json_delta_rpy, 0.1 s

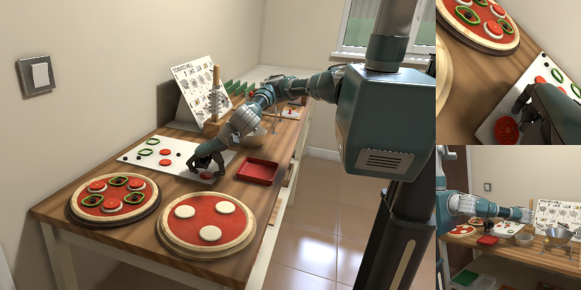R 458 -74 13, 1 0 -100, 100 7 1, 29, tips 16 16 108, 16 77 108, 6 43 74, -10 40 66, -22 39 60. Base. Camera 257 728 507, 18 -89 -42, -97 -22 4

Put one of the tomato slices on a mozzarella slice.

{"arm": {"position": {"x": 0.2, "y": 0.1, "z": -1.7}, "grip": 0.26, "thumb": {"thumb_x": -0.1, "thumb_y": 2.4, "thumb_z": -0.3}, "index": {"index_x": -0.1, "index_y": -2.4, "index_z": 0.2}}}
